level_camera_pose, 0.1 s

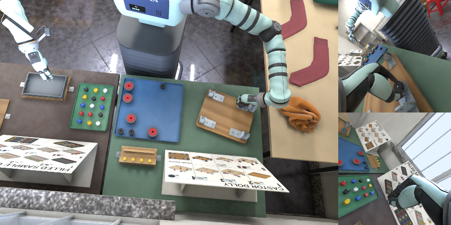R -418 846 430, 6 98 -16, 37 -17 -91, 0, tips 12 34 104, 18 42 105, 4 41 105. L 413 1029 404, -1 100 -1, 97 1 -25, 12, tips 14 -22 105, 13 -56 106, 5 -37 57. Base. Camera 1065, 6 94 32, 100 -6 0
R395712357506598484537483409000t500500500i500500500m500500500 L603757351499600499597501475012t500500500i500500500m500500500 B500500500

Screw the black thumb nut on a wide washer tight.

Rt500504499i500497499m500499500 L603757351500600500575500434000t500498500i500501500m500500501
